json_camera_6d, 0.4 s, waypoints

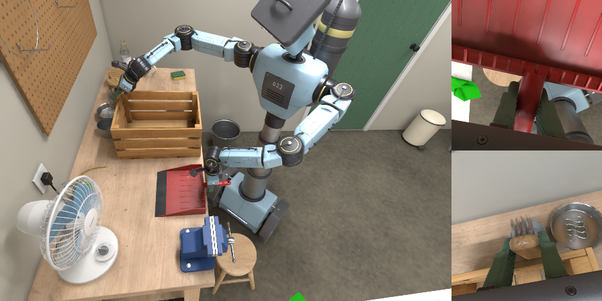R -539 -270 1218, -76 49 42, -12 -74 66, 30. L -71 167 1169, -10 68 73, -13 -73 67, 22. Camera 1851, 11 -68 -73
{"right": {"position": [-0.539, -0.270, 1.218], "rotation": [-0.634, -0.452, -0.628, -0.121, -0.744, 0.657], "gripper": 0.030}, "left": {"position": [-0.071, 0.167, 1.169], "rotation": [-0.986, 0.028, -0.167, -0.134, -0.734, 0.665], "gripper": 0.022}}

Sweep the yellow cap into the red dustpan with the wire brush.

{"right": {"position": [-0.539, -0.263, 1.211], "rotation": [-0.633, -0.453, -0.627, -0.121, -0.743, 0.659], "gripper": 0.000}, "left": {"position": [-0.070, 0.167, 1.169], "rotation": [-0.985, 0.027, -0.168, -0.134, -0.733, 0.667], "gripper": 0.000}}
